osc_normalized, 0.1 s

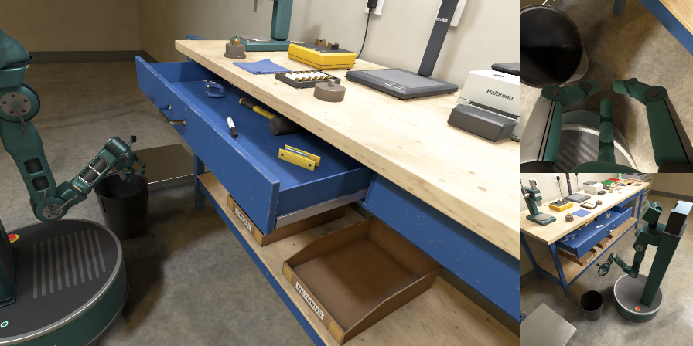R 377 170 436, 37 28 -88, 26 -95 -20, 23, tips 0 -20 152, 17 10 153, -17 10 152. Camera 194 -991 1138, 48 71 -51, 85 -52 9

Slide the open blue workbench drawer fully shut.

[0.017, -0.127, 0.082, 0.047, -0.072, -0.043, 0.80, 0.000, 0.008, 0.000, -0.007, -0.004, 0.000, 0.007, -0.004, 0.000]
